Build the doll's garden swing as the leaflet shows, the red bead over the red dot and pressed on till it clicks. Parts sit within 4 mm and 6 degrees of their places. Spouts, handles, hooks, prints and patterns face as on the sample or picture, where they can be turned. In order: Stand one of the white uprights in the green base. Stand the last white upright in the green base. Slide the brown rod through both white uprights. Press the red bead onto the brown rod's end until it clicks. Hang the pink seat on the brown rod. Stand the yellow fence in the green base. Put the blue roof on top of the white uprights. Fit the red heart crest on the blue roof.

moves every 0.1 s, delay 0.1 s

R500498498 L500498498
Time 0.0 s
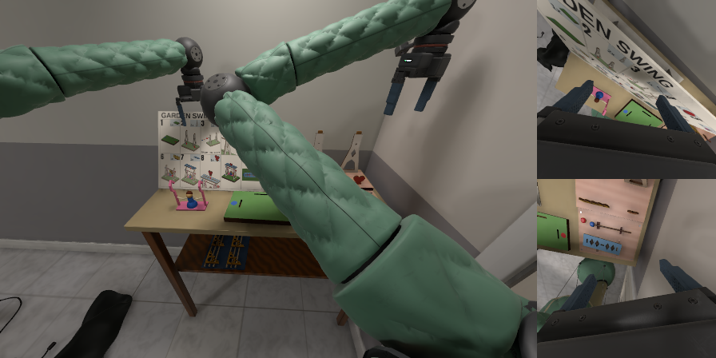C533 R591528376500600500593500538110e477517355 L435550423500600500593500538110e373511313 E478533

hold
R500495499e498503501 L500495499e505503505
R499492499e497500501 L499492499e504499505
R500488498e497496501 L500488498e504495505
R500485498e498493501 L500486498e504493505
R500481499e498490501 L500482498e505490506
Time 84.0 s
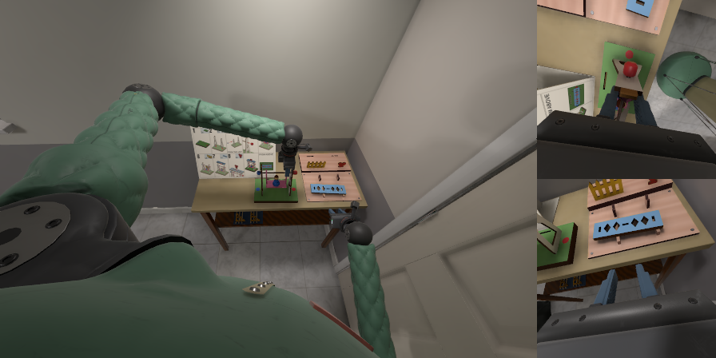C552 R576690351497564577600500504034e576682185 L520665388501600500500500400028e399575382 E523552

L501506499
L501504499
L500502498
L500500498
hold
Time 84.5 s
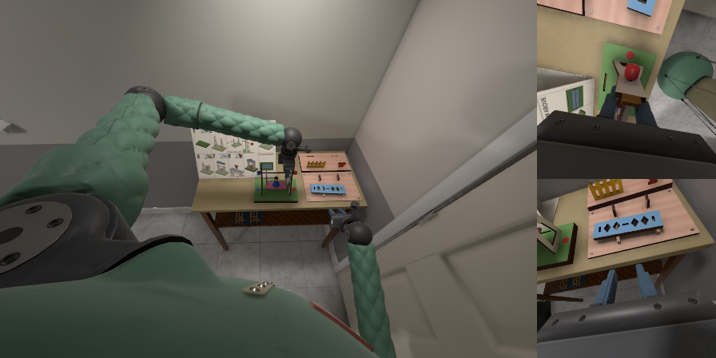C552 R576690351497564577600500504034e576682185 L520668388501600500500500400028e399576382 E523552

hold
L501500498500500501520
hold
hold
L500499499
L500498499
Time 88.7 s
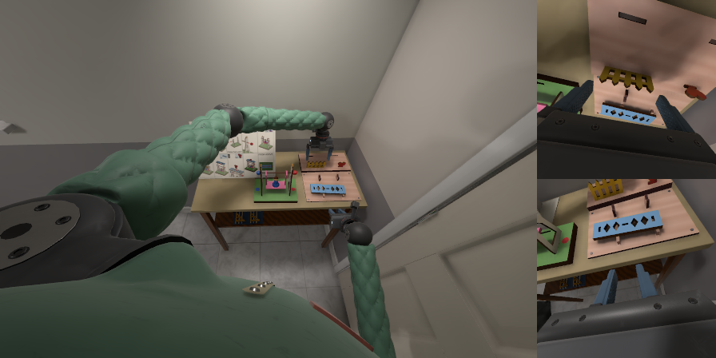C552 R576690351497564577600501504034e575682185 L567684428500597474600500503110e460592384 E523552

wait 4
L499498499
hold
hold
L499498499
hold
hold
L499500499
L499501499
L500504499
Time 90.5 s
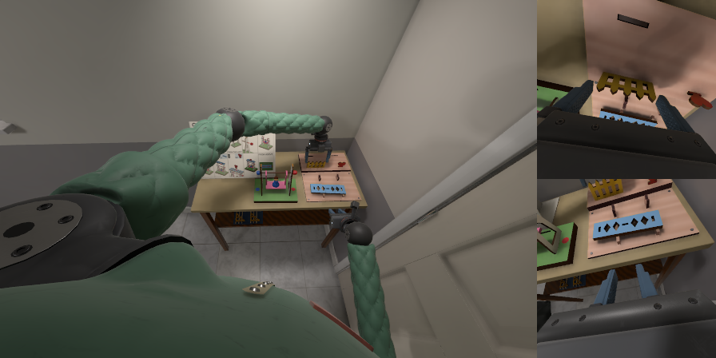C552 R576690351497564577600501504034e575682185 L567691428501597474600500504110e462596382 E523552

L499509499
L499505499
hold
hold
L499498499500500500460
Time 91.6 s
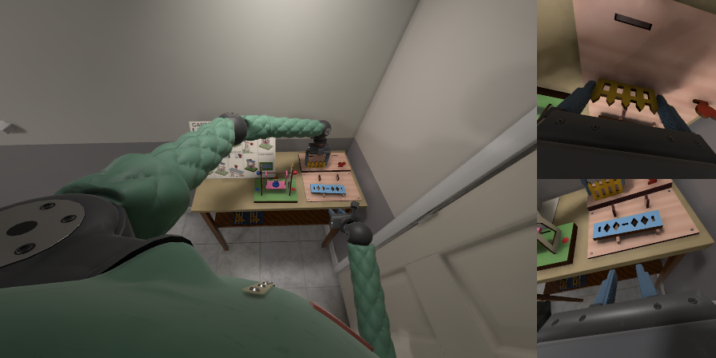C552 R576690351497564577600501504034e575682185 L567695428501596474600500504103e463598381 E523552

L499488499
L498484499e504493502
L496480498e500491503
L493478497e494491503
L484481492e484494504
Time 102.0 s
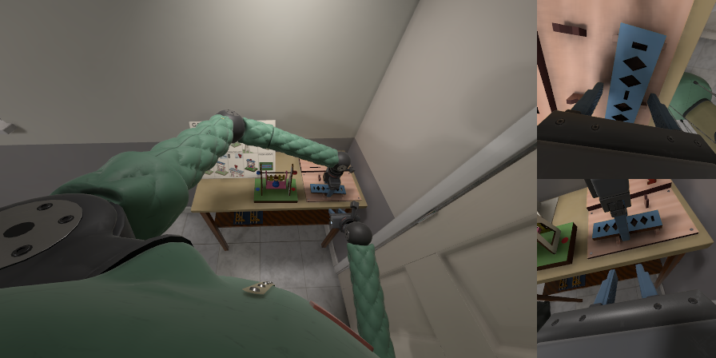C552 R576690351497564577600500503034e574682185 L577701388500600500496500400078e461597383 E523552

hold
L500498499500500500460
L500498499500500500460
L500498499500500500460
hold
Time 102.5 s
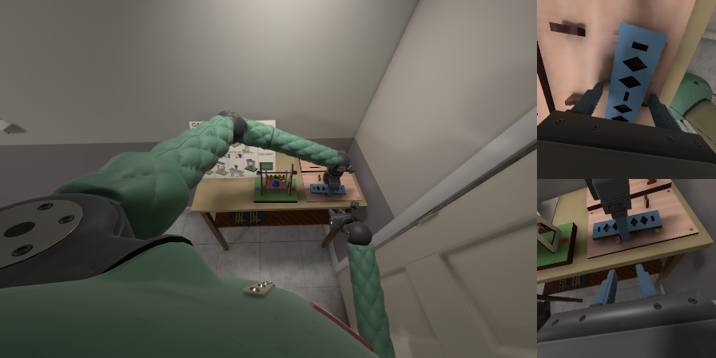C552 R576690351497564577600500503034e574682185 L578701388500600500496500400057e461597382 E523552

L499499500501500500460
L499499500501500500490
L499498499500500500490
L499497499500500500490
L499494499
L498487498
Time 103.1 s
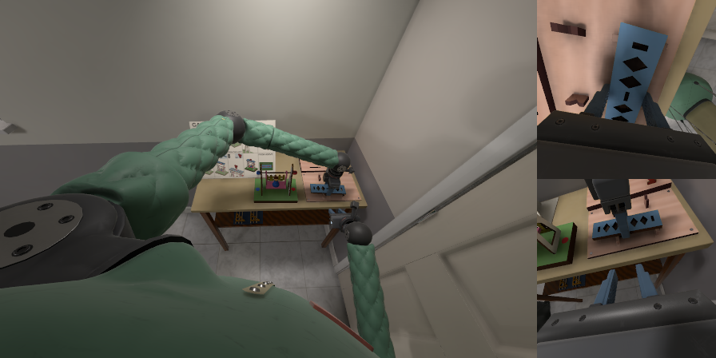C552 R576690351497564577600500503034e574682185 L577701388500600500496500400055e461596383 E523552

L495481497
L490475492
L483470487e484485507
L476464483e477481508
L472461479499499500500e472480508
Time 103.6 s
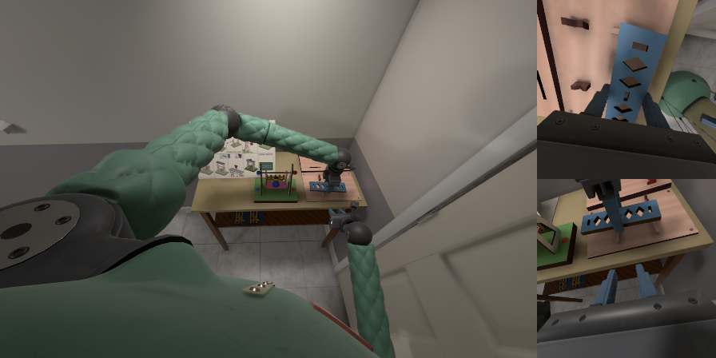C552 R576690351497564577600500503034e574682185 L573689384500600501496501400055e452589386 E523552

L469461477
L469461477
L467461479500499501500
L466462482
L463464487
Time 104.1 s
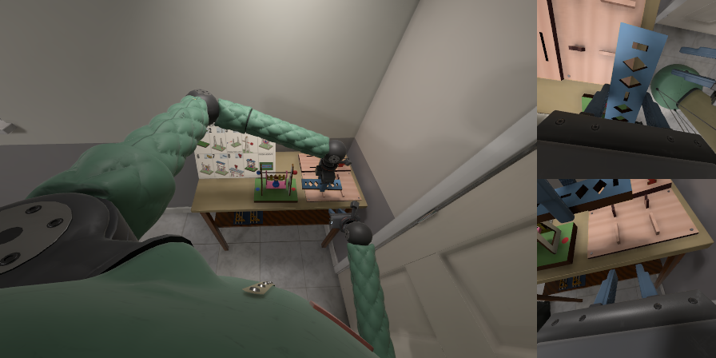C552 R576690351497564577600500503034e575682185 L557669374500600501497501400055e435579389 E523552

L460464492499499500500e460479500
L457467496e458479498
L457469500500499500500e457480496
L456472506
L457476512
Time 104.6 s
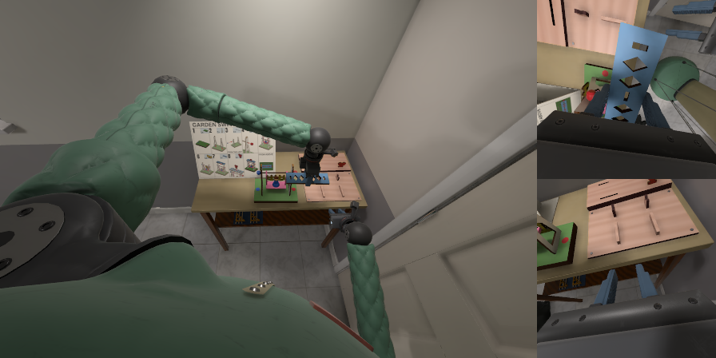C552 R576690351497564577600500503034e575682185 L536653371501600500499500400055e412568387 E523552

L457482519500499501500
L458488525
L461492527e463489488
L465495526500499500500
L473500520
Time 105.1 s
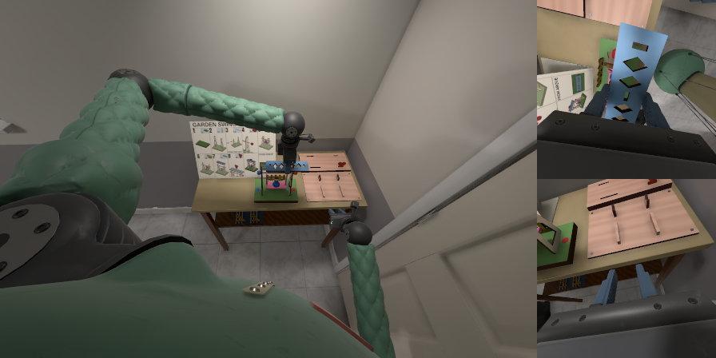C552 R576690351497564577600500503034e576682186 L515646383500600500500500400055e390562380 E523552

L482504513
L491506506
L498505501
hold
L501500498
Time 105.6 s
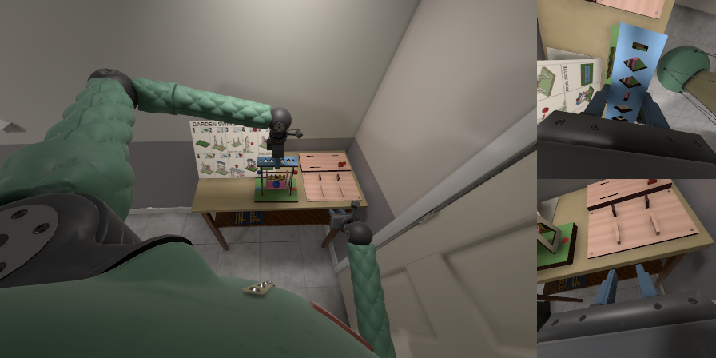C552 R577690351497564577600500503034e576682186 L508648388500600500500500400055e386563378 E523552

hold
hold
hold
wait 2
L502498498
hold
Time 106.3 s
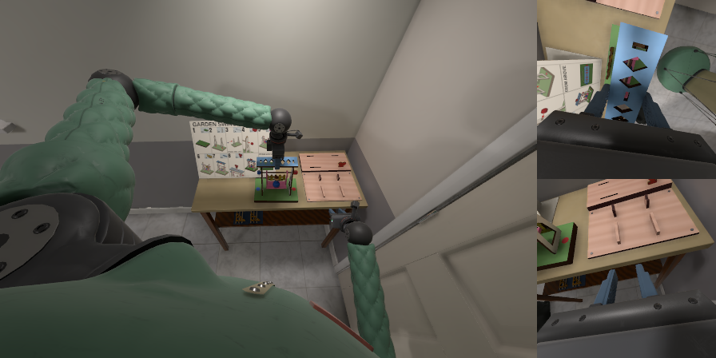C552 R577690351497564577600500503034e576682186 L508648388500600500500500400055e386563378 E523552

hold
hold
L501500499
L502502499
L502504498
L501504498
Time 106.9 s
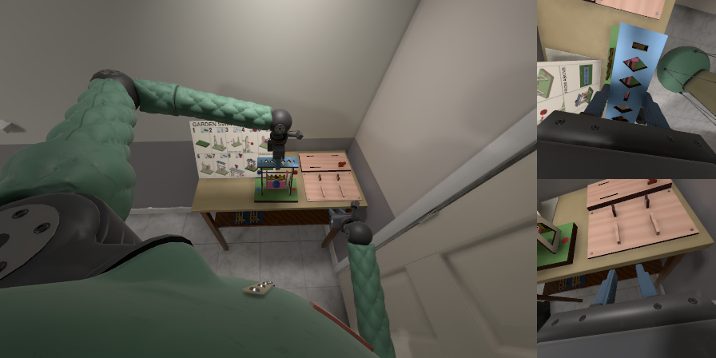C552 R577690351497564577600500503034e576682186 L508650388500600500500500400055e387564378 E523552

L501503499
L500502499
L500503499
L500504498
L500504498
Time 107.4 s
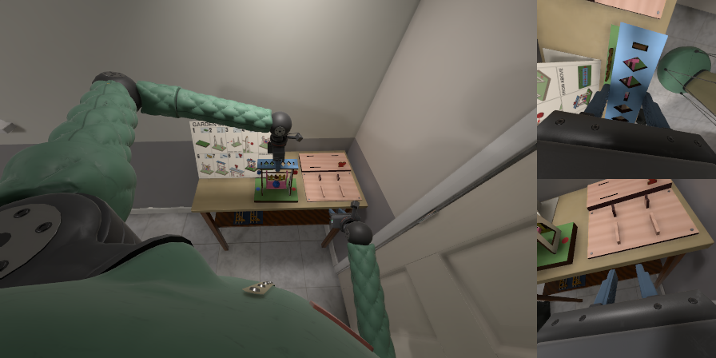C552 R577690351497564577600500503034e576682186 L508652388500600500500500400055e387565378 E523552

L500504498
L500504499
L500504499
L500504498
L500504498
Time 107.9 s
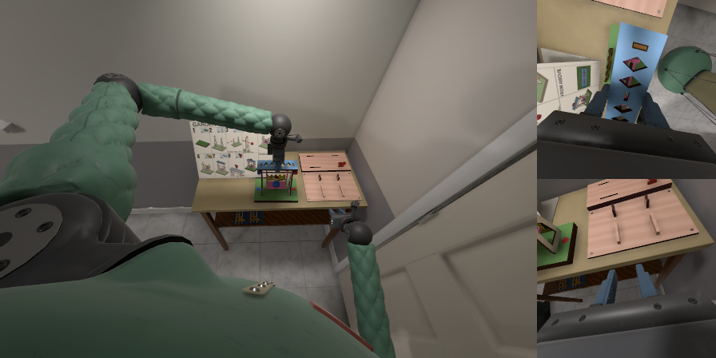C552 R577690351497564577600500503034e576682186 L508654388500600500500500400055e387566378 E523552

L500504498
L500504499
L500503499
L500502499
hold
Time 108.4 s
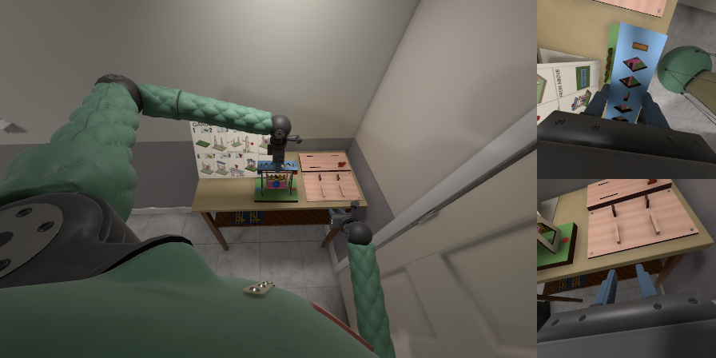C552 R577690352497564577600500503034e576682186 L508655389500600500500500400055e387566378 E523552

hold
hold
L500502499500500500523
hold
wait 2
L501496498
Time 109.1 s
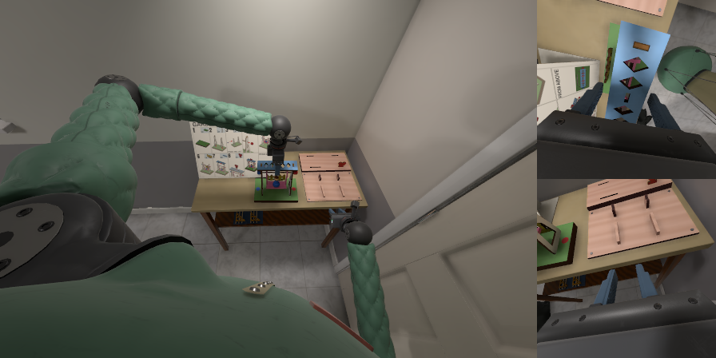C552 R577690351497564577600500503034e576682185 L508656388500600500500500400078e387566378 E523552

L500493498
L502487498e503493502
L504481498
L512478498
L522479499
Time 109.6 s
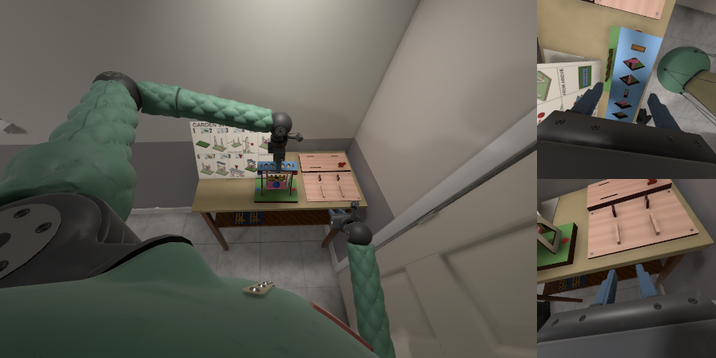C552 R577690351497564577600500503034e576682185 L510650388500600500500500400078e388564379 E523552

L534482502500499500500
L543491505
L548501510e551503517
L549509514
L549513517
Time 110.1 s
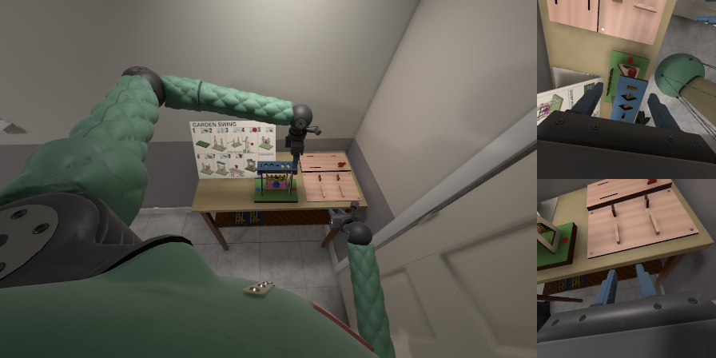C552 R576690351497564577600500503034e575682185 L531647393500600499501499400078e409564386 E523552

L548515518501499500500
L549515518
L548515518
L547516519e553513503
L546517520e554513501
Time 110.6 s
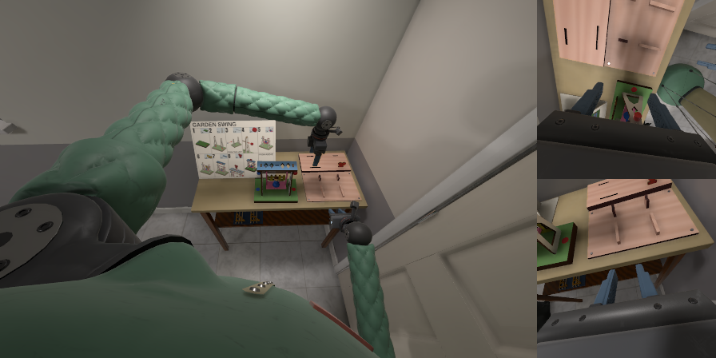C552 R576690351497564577600500503034e575682185 L556656403500600500502500400078e434571390 E523552

L546518521501500500460e554516498
L545521521501499500460e556517496
L544522522500499499460e554519493
L543522523500500499460e555520490
L542522523501500499480e559519488
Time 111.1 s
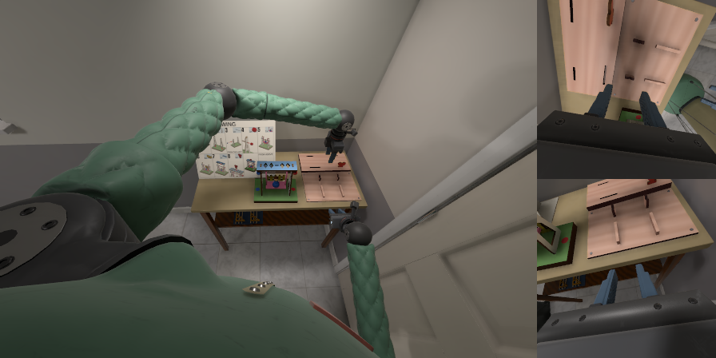C552 R576690351497564577600500503034e574682185 L579668415500600499503499400030e461578388 E523552

L543522523
L541523522
L540523521501499500500
L534522518
L525521514
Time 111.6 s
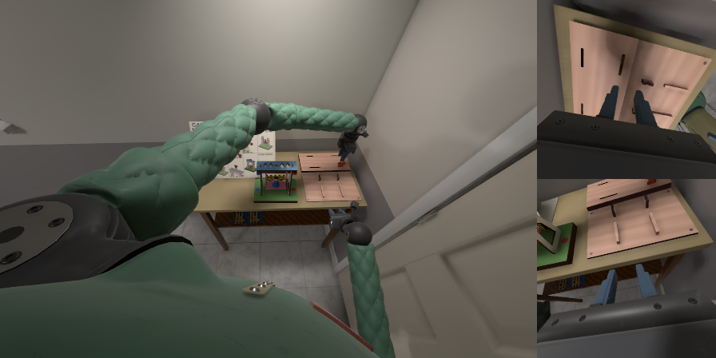C552 R576690351497564577600500503034e574682185 L601680426499600499503499400028e489587378 E523552

L513517509
L504512504
L499506502
hold
hold
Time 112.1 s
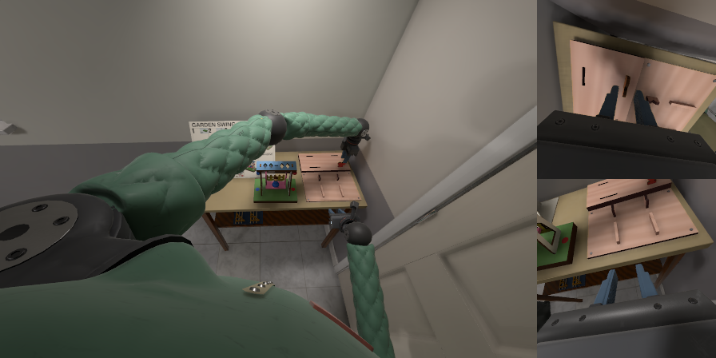C552 R575690351497564577600500503034e574682185 L605686429500600500503500400028e497591374 E523552

hold
hold
hold
L497498499
L496498499
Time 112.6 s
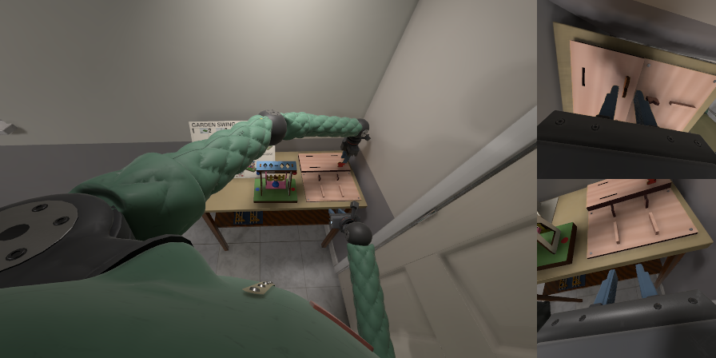C552 R575690351497564577600500503034e574682185 L605686429500600500503500400028e497591374 E523552

hold
hold
L498498499
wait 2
L498500499
L498504499
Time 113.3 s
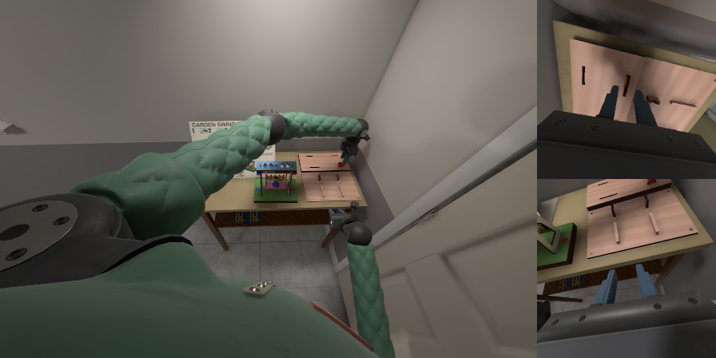C552 R576690351497564577600500503034e574682185 L604686429500600500503500400028e496591374 E523552

L499508499
L499512499e517509488
L499515499e518510487
L498516499e518512486
L498513499
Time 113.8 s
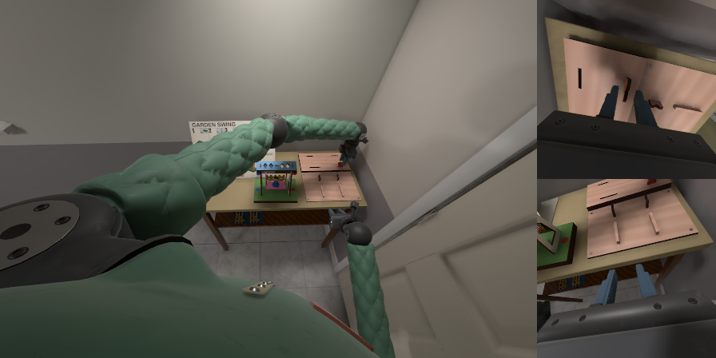C552 R576690351497564577600500503034e574682185 L604693429500600500503500400028e500594371 E523552

L498509500
L498506499
hold
L499499498
L499498499500500500472
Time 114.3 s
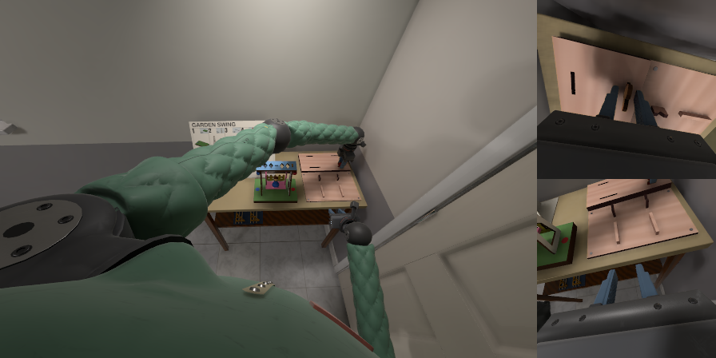C552 R575690351497564577600500503034e574682185 L604697429500600500503500400028e501596370 E523552

hold
hold
hold
hold
L498496499
L498493499
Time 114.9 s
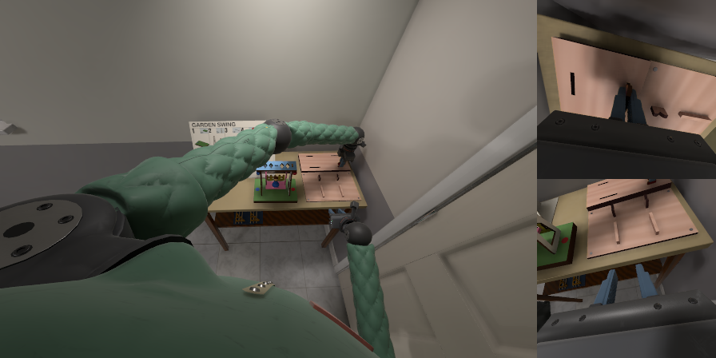C552 R575690351497564577600500503034e574682185 L604698429500600500503500400006e501596370 E523552

L498488499
L498483499
L495479498
L490476497
L481473494e475487514
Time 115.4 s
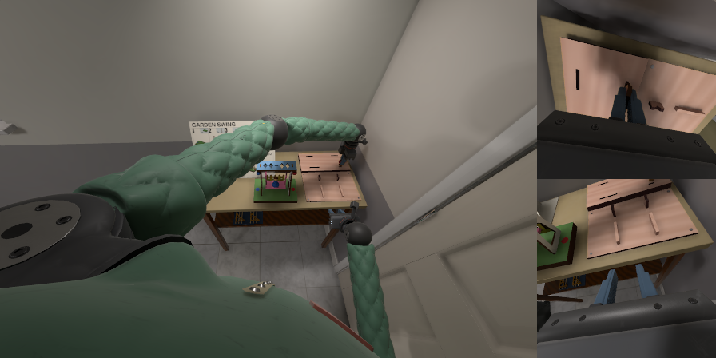C552 R575690351497564577600500503034e574682185 L603691429500600500504500400006e495592374 E523552

L471473491e464485518
L461473489e455485520
L454472487e449486519
L452473485499501500500e448486516
L451472485e449485514
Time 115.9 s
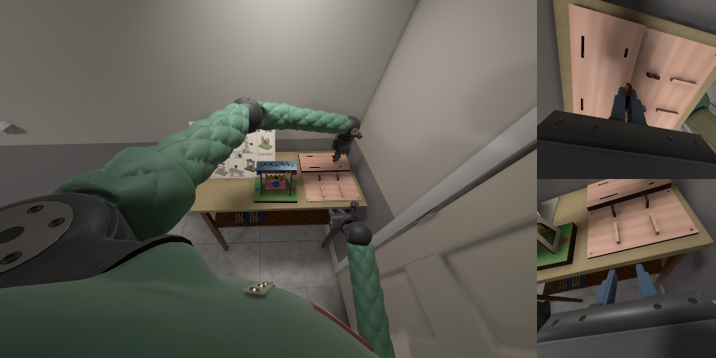C552 R576690351497564577600500503034e574682185 L586677423500600501503501400006e468582386 E523552

L452473485
L452473485
L452473484
L453474483499501500500
L452474483e454486501
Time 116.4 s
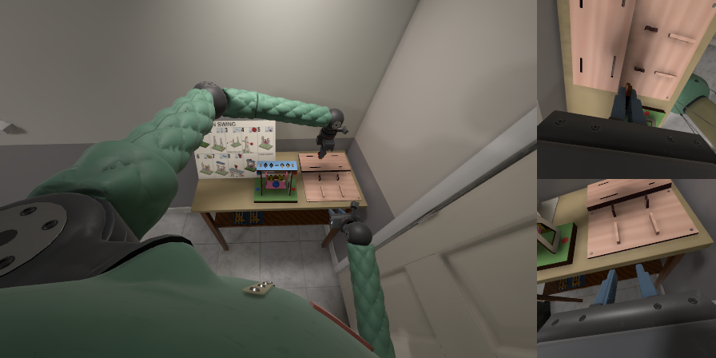C552 R576690351497564577600500503034e575682185 L562663416500600500503500400006e439574390 E523552

L452475481e454485499
L453476480e455486497
L453476479e455487495
L453476479500501501500
L453476480
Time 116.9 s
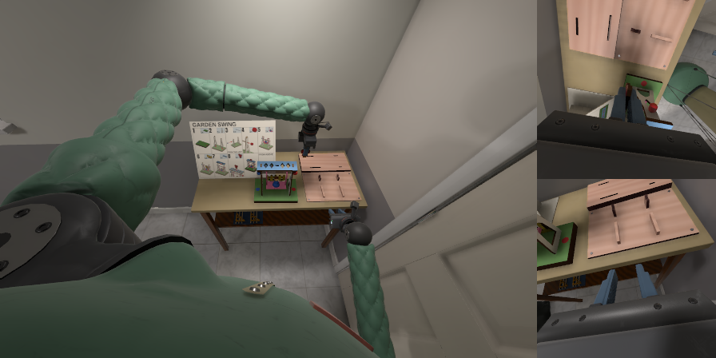C552 R576690351497564577600500503034e575682185 L538651406501600500502500400006e413565387 E523552

L453476479
L455479477
L458483474e459492486
L463489473e466493487
L473496476
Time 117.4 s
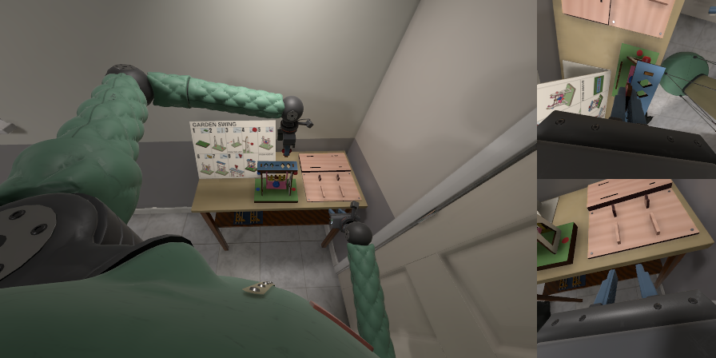C552 R576690351497564577600500503034e576682185 L515641395500600501501501400006e390560380 E523552

L481504481
L491506489499501500500
L497506494
L500503498
hold
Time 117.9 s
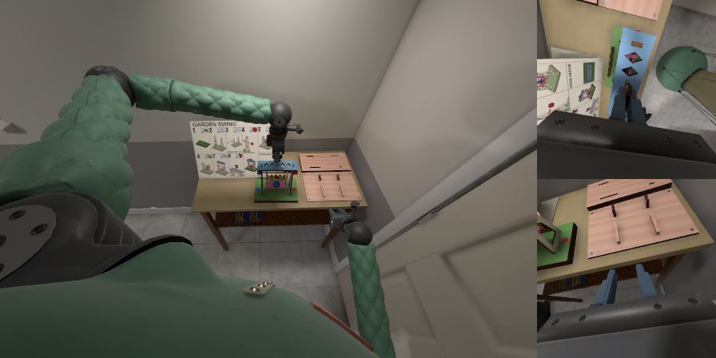C552 R577690351497564577600500503034e576682186 L508643388500600500500500400006e385561378 E523552

hold
hold
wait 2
L502498498
L503499498
hold
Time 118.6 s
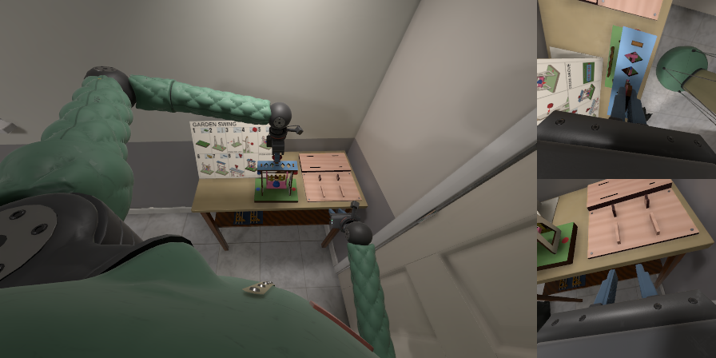C552 R577690351497564577600500503034e576682185 L508643388500600500500500400006e385561378 E523552

hold
hold
L501500498
L501502499
L501504499
L501504499
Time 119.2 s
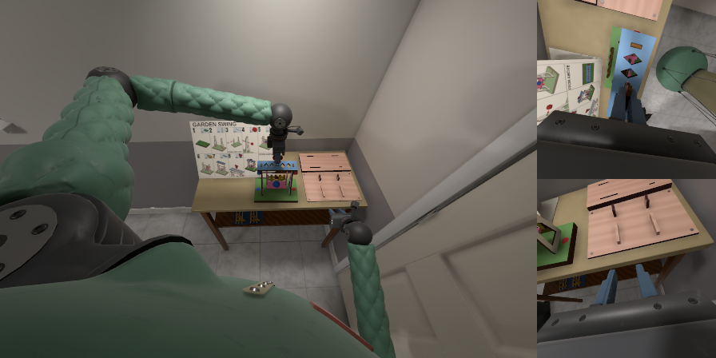C552 R577690351497564577600500503034e576682186 L508644388500600500500500400006e386562378 E523552

L500504498
L500504498
L500504499
L501504499
L501504499
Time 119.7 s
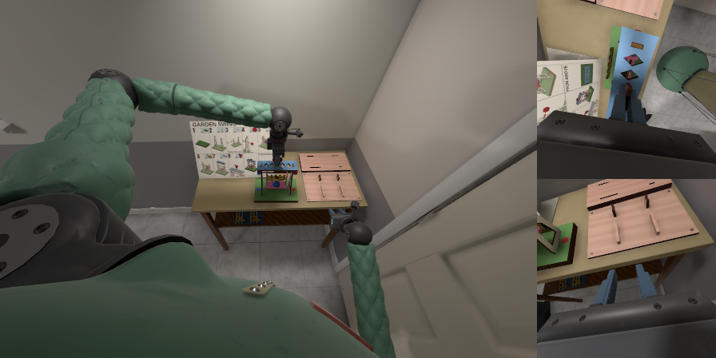C552 R577690351497564577600500503034e576682186 L508647388500600500500500400006e386563378 E523552

L501505498
L501505498
L501506499
hold
L500502498
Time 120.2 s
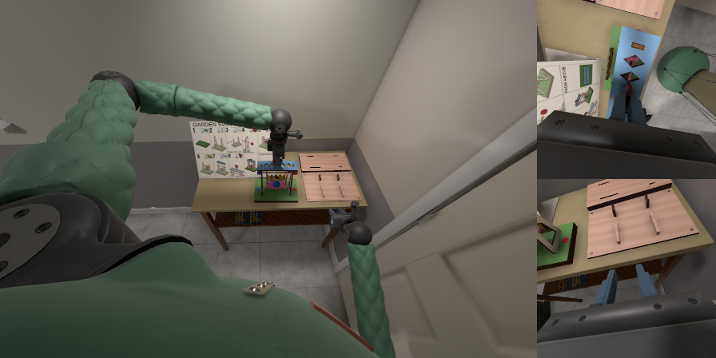C552 R577690351497564577600500503034e576682186 L508649389500600500500500400006e387564378 E523552

hold
hold
L500502498500500500522
hold
hold
hold
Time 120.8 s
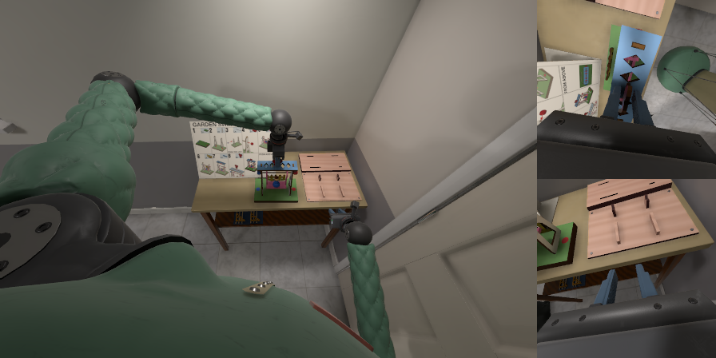C552 R577690351497564577600500503034e576682186 L508650388500600500500500400028e386564378 E523552

L501495498
L501492498
L501487498e503492502
L500480499e500490501
L497474498e496489499
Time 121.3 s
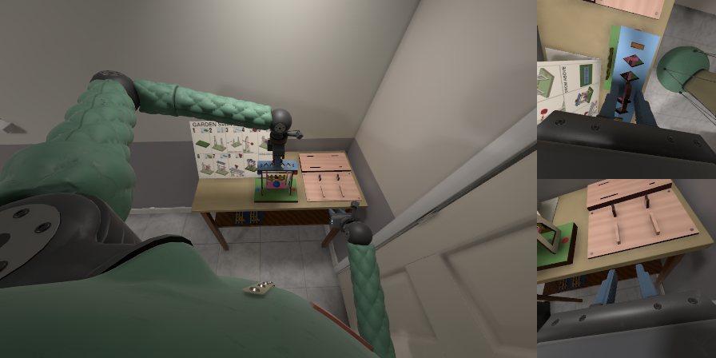C552 R577690351497564577600500503034e576682185 L508647388500600500500500400028e386562378 E523552

L492473497
L483474495
L471477492
L461482489
L454485488
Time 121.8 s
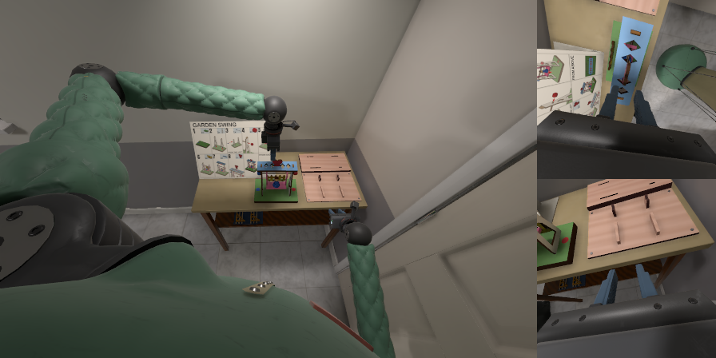C552 R576691351497564577600500503034e575682185 L499635386500600500500500400028e373557371 E523552

L454487488500500500540
L459489489500500500540
L468491491500500501540e472493479
L480493494500500501521
L489495496
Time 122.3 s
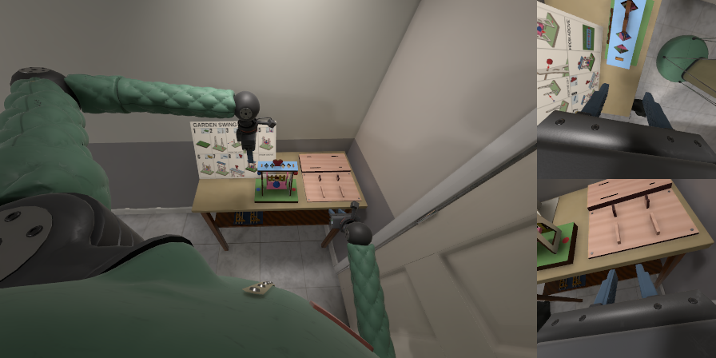C552 R577690351497564577600500503034e577682186 L479629382500600500500500400071e356553359 E523552

hold
hold
hold
hold
hold
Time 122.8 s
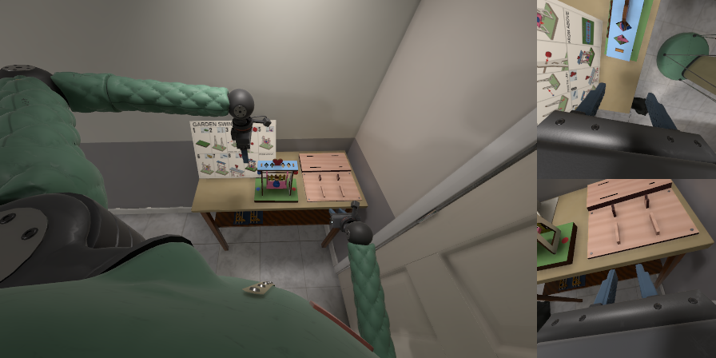C552 R577690351497564577600500503034e576682186 L476629381500600500500500400071e355553357 E523552

hold
hold
hold
hold
hold
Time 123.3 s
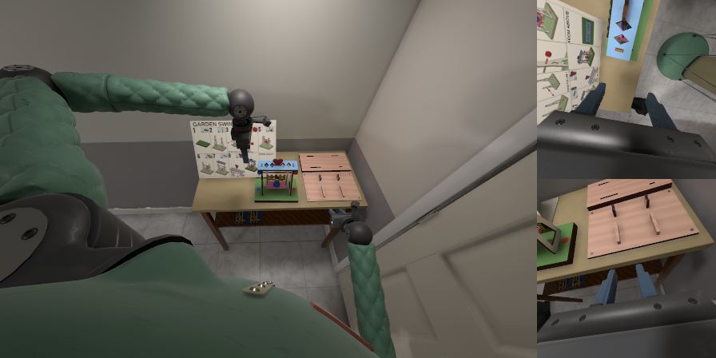C552 R577690351497564577600500503034e576682186 L476629381500600500500500400071e355553358 E523552

done
